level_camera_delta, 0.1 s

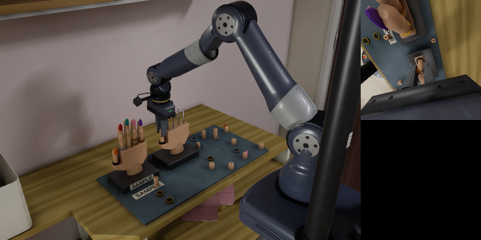R -86 590 1085, -3 100 4, -63 -5 78, 17. Base. Camera 745, -1 45 89, 100 3 0

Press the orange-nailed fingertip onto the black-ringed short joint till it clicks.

R502513499499500499483 B500500500
